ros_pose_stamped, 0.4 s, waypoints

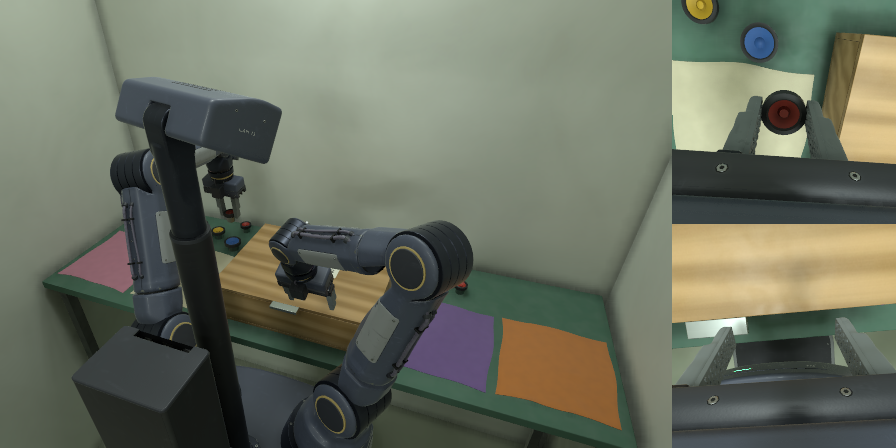R 271 -38 165, 34 -1 -94, 0 -100 1, 88. L 532 331 172, 9 0 -100, 0 -100 0, 37. Base. Camera -417 -340 846, 79 28 -54, 34 -94 0
right_pose: {position: {x: 0.2708, y: -0.0378, z: 0.1647}, orientation: {x: 0.985, y: -0.002, z: 0.175, w: 0.003}}
right_gripper: {position: 0.0877}
left_pose: {position: {x: 0.5323, y: 0.3313, z: 0.1721}, orientation: {x: 0.999, y: 0.000, z: 0.046, w: 0.001}}
left_gripper: {position: 0.0368}
base: {forward: 0.0000, left: 0.0000, turn_left: 0.000}

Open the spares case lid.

right_pose: {position: {x: 0.2588, y: 0.0406, z: 0.1527}, orientation: {x: 0.985, y: -0.001, z: 0.175, w: 0.000}}
left_pose: {position: {x: 0.4123, y: 0.3882, z: 0.1669}, orientation: {x: 0.999, y: 0.003, z: 0.046, w: 0.000}}
left_gripper: {position: 0.0312}
